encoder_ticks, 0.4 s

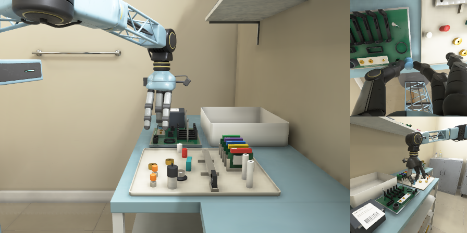R joints 36 85 81 109 91 -82 -16, 662 153 101, 0 -4 -100, -2 -100 4, 17, tips 0 -21 175, 30 101 174, 0 19 177, -30 101 174. Torso joints 599. Camera 830 -856 321, -12 97 -20, 99 12 0
2456,3016,2973,3293,3085,1109,1867,17,0,-21,175,30,101,174,0,19,177,-30,101,174,599

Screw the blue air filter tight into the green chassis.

2385,3020,2982,3292,3075,1109,1602,2,0,-4,168,30,96,176,0,-8,165,-30,96,176,597
